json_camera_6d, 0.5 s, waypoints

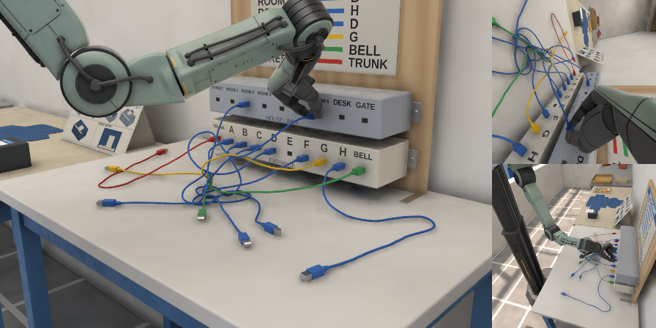R 134 -107 1056, 56 56 62, -66 -16 74, 1, tips 19 43 148, 21 71 151, 8 54 76, -14 52 68. Base. Camera 366, -2 -96 -27
{"arm": {"position": [0.134, -0.107, 1.056], "rotation": [-0.508, 0.814, -0.281, -0.658, -0.156, 0.737], "gripper": 0.001, "thumb": [0.019, 0.043, 0.148], "index": [0.021, 0.071, 0.151], "middle": [0.008, 0.054, 0.076], "ring": [-0.014, 0.052, 0.068]}, "base": [0.000, 0.000, 0.000]}

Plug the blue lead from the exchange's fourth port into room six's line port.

{"arm": {"position": [0.138, -0.108, 1.063], "rotation": [-0.498, 0.820, -0.283, -0.664, -0.150, 0.733], "gripper": 0.000, "thumb": [0.023, 0.079, 0.132], "index": [0.028, 0.033, 0.132], "middle": [0.008, 0.053, 0.076], "ring": [-0.014, 0.051, 0.068]}, "base": [0.000, 0.000, 0.000]}
